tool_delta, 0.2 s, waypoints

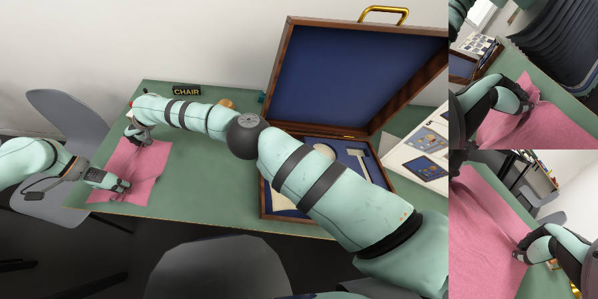R -290 473 309, -1 100 0, -99 -1 12, 5, tips 17 33 104, 18 46 105, 3 55 106. L -307 474 137, 0 100 0, -99 0 12, 2, tips 16 -32 105, 18 -44 104, 3 -50 106. Base. Head -7 44. Camera 487, 3 85 52, 100 -3 0

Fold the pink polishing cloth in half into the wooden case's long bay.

R499500494501500499495t500502499i500496499m501488497 L500501494500500500498t501497499i500503499m501508497 B500500500 E498498
